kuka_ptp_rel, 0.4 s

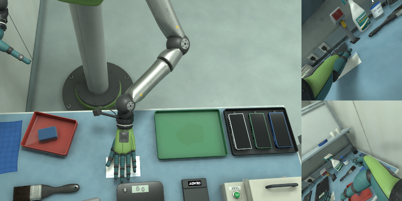R joints 38 26 -29 135 15 -90 111, 532 -88 1164, 54 71 -45, 77 -63 -6, 96, tips 15 -12 123, 21 106 124, 4 106 125, -13 107 122, -28 104 102. L joints 35 38 -50 87 7 -51 58, 663 255 834, 29 3 -96, -95 -11 -29, 30, tips 56 -104 74, 27 -144 97, 4 -154 102, -18 -145 97, -40 -123 85. Camera 908 292 1878, -44 5 -90, -9 99 10

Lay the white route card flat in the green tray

R: PTP_REL {A1 0.06, A2 -0.09, A3 -0.10, A4 -0.04, A5 -0.09, A6 -0.06, A7 0.01}
L: PTP_REL {A1 -1.66, A2 -0.83, A3 0.18, A4 -2.70, A5 -2.04, A6 3.02, A7 0.90}
L: GRIP(27.7)
L: SET_thumb({thumb_x -1.3, thumb_y 0.1, thumb_z -0.2})
L: SET_index({index_x 0.6, index_y -1.3, index_z -2.2})
L: SET_middle({middle_x 0.0, middle_y -0.1, middle_z -1.5})
